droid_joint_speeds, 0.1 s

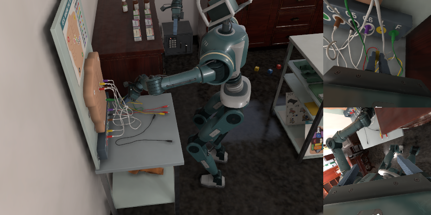R joints -25 131 52 120 -23 60 -143, 324 -88 1177, -5 60 -80, 17 -79 -59, 110. L joints 85 30 -118 90 36 -63 -73, 594 196 816, 64 23 -73, 33 -94 0, 11. Torso joints 381. Base. Camera -22 1460 2028, 21 -71 -68, -97 -24 -4

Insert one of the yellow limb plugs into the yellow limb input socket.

[0.00, 0.00, 0.00, 0.00, 0.00, 0.00, 0.00, 0.00, -0.05, -0.14, 0.06, -0.60, 0.20, 0.34, -0.35, 1.00, 0.000, 0.000, 0.000, 0.00]
